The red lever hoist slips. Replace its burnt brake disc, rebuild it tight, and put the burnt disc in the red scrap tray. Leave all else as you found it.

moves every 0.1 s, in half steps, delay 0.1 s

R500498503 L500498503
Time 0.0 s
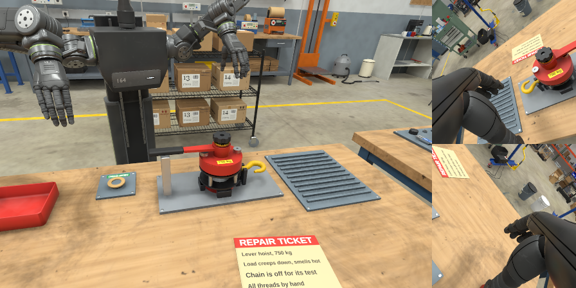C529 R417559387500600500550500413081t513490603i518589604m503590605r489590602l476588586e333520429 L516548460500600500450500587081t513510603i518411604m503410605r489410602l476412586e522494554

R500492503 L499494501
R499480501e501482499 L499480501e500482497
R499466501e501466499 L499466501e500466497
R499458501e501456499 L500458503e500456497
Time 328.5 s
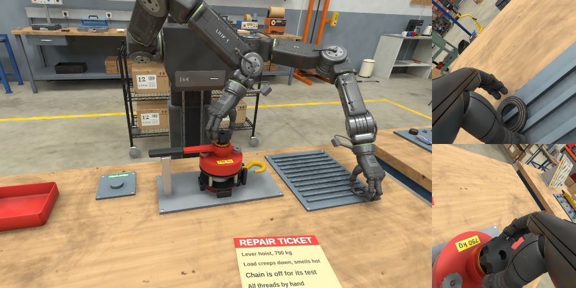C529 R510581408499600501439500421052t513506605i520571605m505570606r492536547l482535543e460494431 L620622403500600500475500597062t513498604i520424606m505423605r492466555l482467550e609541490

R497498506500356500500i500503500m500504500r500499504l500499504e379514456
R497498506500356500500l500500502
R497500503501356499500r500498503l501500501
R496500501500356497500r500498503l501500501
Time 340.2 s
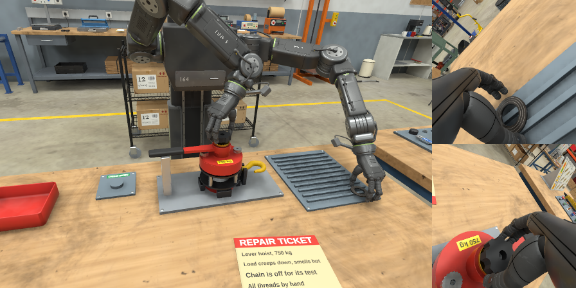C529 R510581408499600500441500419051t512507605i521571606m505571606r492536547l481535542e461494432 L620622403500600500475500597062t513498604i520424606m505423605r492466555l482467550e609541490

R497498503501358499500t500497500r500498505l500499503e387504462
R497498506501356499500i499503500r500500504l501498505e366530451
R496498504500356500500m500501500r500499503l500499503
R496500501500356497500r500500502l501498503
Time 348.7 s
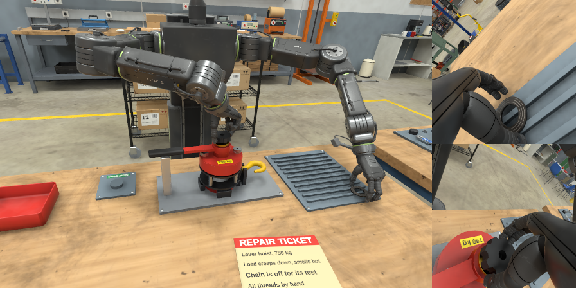C529 R510581408500600500564500577048t512508604i520569605m505569606r491534555l482533550e428530414 L620622403500600500475500597062t513498604i520424606m505423605r492466555l482467550e609541490

R499498501500514500500t501510500i500496500m500496499l500500499
R497498500500526500500t502519498i499493499m500493498r500500498l501500498e486490502
R497500500500554500500t502523497i499490499m499490498
R496500501500592500500m499490498r500500498l501500498e443458514
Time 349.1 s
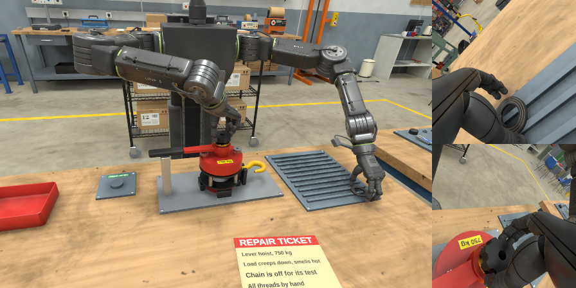C529 R510581408500600500574500567046t512510604i520569605m506569605r491534554l482533549e425529415 L620622403500600500475500597062t513498604i520424606m505423605r492466555l482467550e609541490

R497500503500618500500t502523496i499488499m499488498r500500498l501500498
R497500503499628499500t502522496r500500498e459400529
R499500501499624499500m500488497r500500498l500500498
R497498503500614497500r500500498l500500498
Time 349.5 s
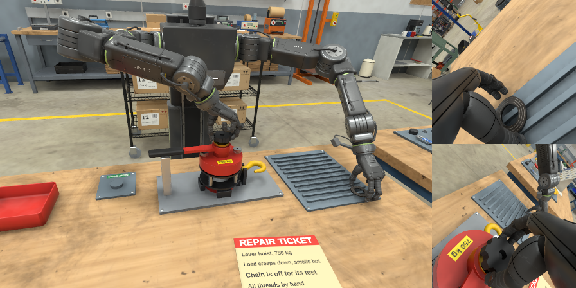C529 R510581408498600499600502505046t512510605i520568605m505568605r491534551l483533546e418515419 L620621403500600500475500597062t513498604i520424606m505423605r492466555l482467550e609541490

R496500504500604497500e534404531
R496500504501602499500t502523496m500490498r500500498l500500498e524464511
R497500503500614500500
R499498501499630499500
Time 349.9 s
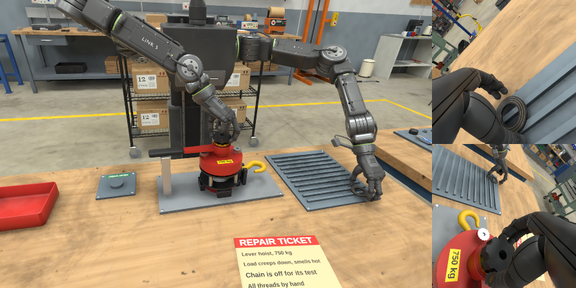C529 R510581409498600501585502448045t511511604i521569605m505569605r492534549l482533544e422503422 L620622403500600500475500597062t513498604i520424606m505423605r492466555l482467550e609541490

R499498501496640498500t504521496m500488497r500501498l500501499
R499498501496646498500e612486501
R500500503497646500500e632472515
R500500503499646501500e652448543
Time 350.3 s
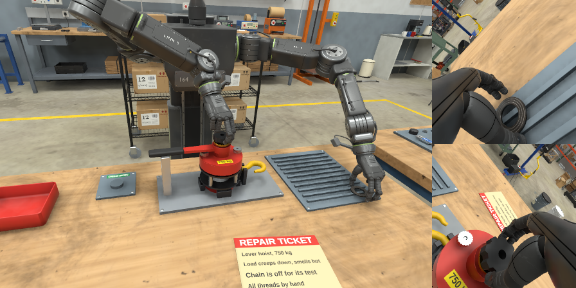C529 R510581408500600501531501405046t512510604i521568606m505568605r492535548l482534543e437502422 L620622403500600500475500597062t513498604i520424606m505423605r492466555l482467550e609541490

R499498501499644501500e653448558
R499498501499644501500e638472553
R497498503500646503500e628486557
R498498504500632503500e613494556
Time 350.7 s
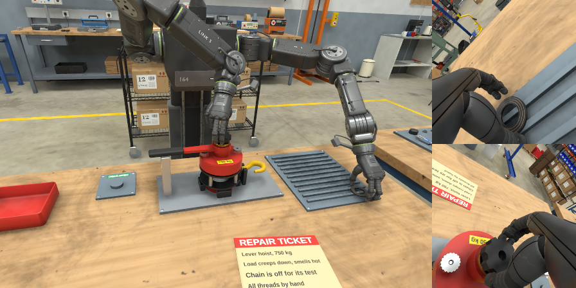C529 R510582408501600500443500418046t511509604i520567606m505567605r492535548l482534543e460495431 L620622403500600500475500597062t513498604i520424606m505423605r492466555l482467550e609541490

R500498503500590503500t504524496m500491498r500501499l500501499
R501498504500546500500e544500525
hold
R498498504
